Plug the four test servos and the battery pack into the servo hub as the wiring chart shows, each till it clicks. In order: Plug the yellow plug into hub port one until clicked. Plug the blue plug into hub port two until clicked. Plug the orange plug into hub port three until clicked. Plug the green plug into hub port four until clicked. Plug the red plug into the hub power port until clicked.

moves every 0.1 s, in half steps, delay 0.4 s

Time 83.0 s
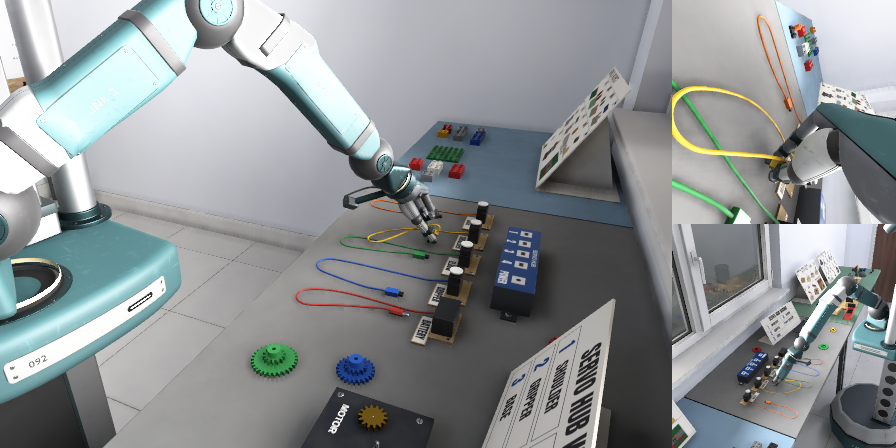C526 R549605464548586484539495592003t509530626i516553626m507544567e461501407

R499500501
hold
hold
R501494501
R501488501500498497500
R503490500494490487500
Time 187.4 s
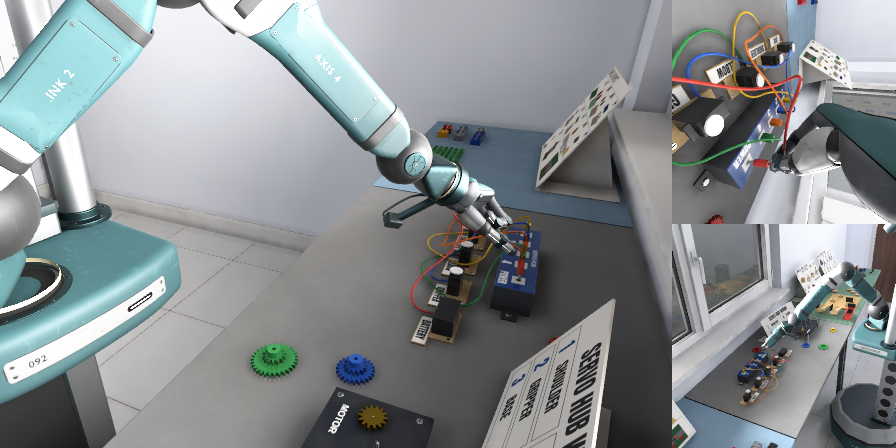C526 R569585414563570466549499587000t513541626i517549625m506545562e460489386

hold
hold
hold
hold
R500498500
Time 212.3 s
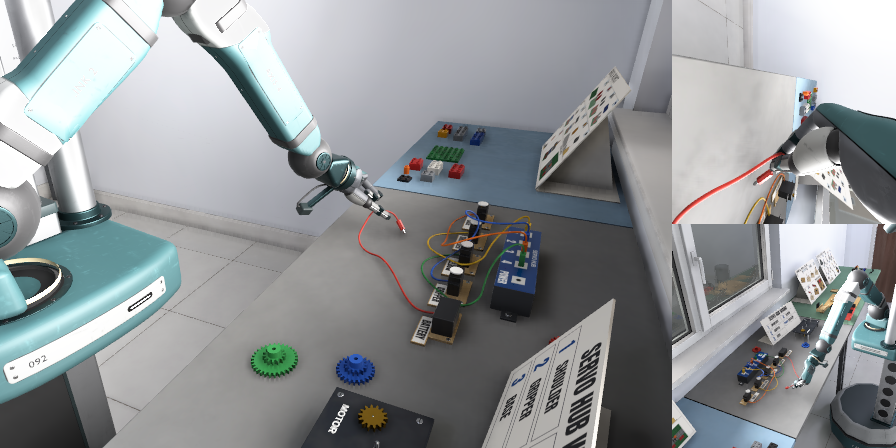C526 R526600475572569496506499600000t513541626i517549625m506545562e449492410

R505498493
R505498493
R506498492500502500500
R506498492
R506498495
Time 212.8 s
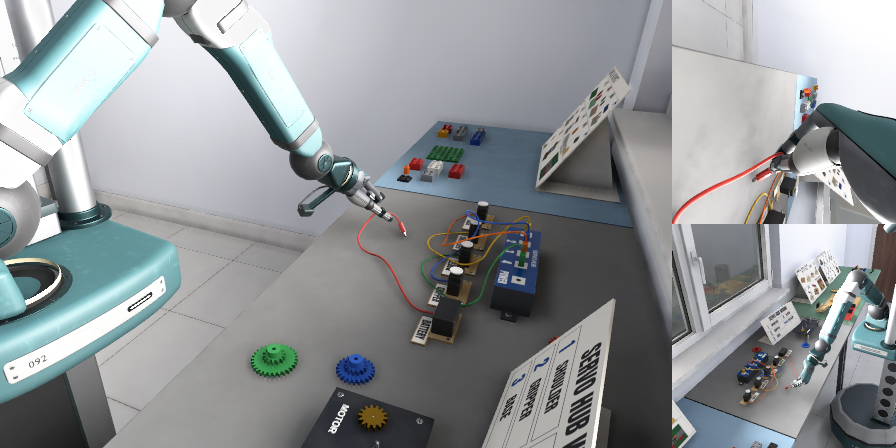C526 R528600474572570495507499600000t513541626i517549625m506545562e450492410

R504498496
hold
hold
hold
hold
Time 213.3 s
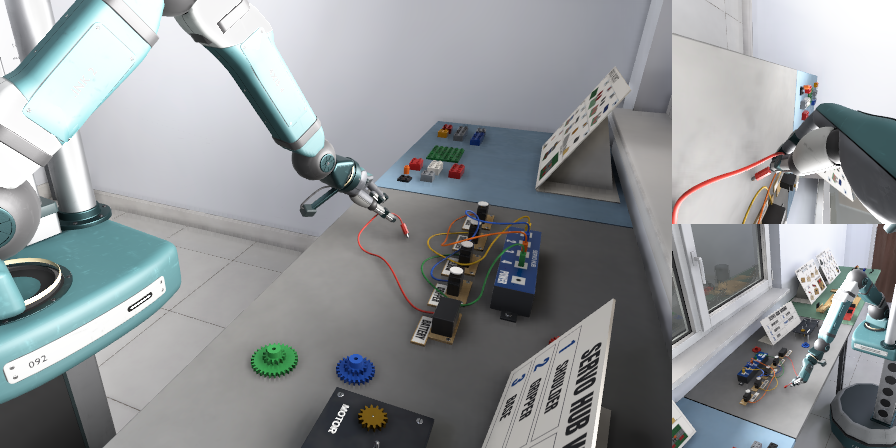C526 R529599472572569495508499600000t513541626i517549625m506545562e450492409

hold
hold
R497492497500500500500
R497484494
R498478489500502500500
R497476481
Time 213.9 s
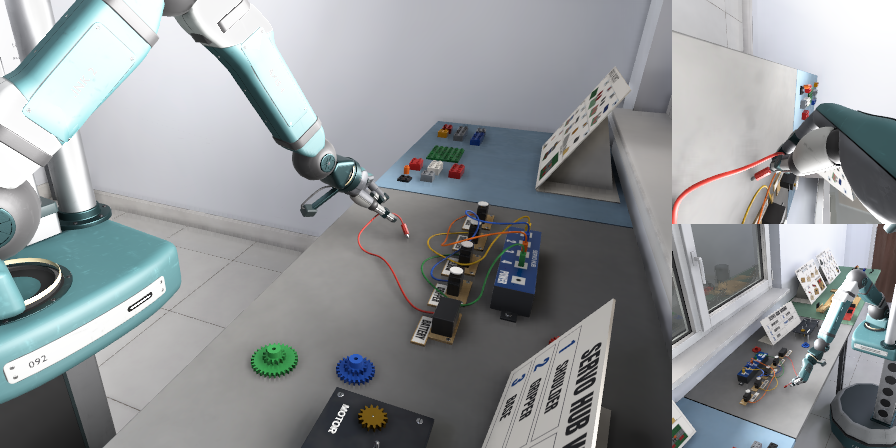C526 R529599472572569494509499600000t513541626i517549625m506545562e450492409

R493478468500504500500
R494484454500506500500
R494488446500508500500
R494492443500508500500
R493494442500508500500
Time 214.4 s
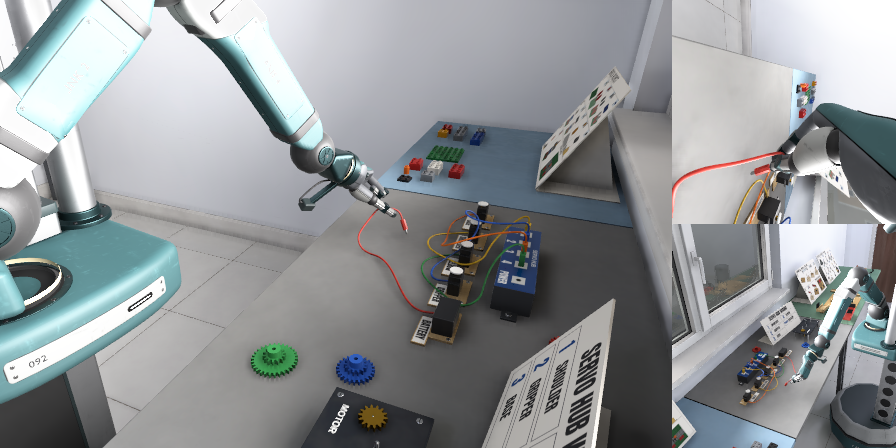C526 R529595470572569494509499600000t513541626i517549625m506545562e448489406

R493494442500508500500
R493494442500508500500
R492496443499508501500
R492498443499508501500
R489500446500508500500
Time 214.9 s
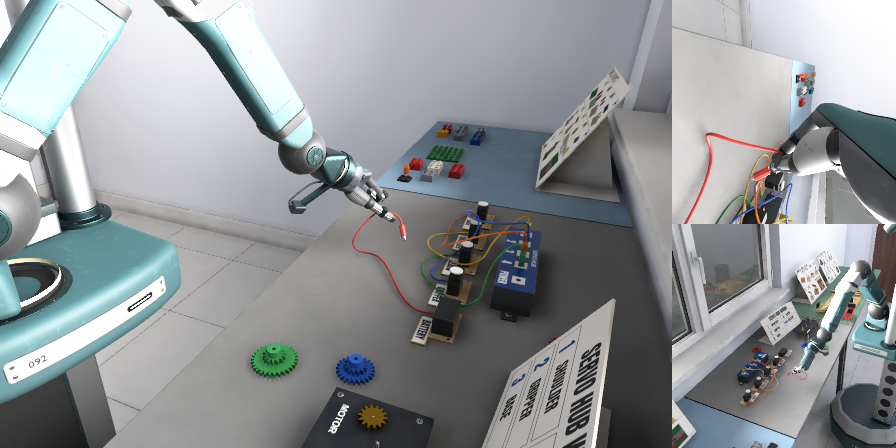C526 R526592456571569490516499599000t513541626i517549625m506545562e445483399

R487502447500508500500
R487502450500508500500
R487504450499506499500
R484504450499506499500
R483504451500508500500
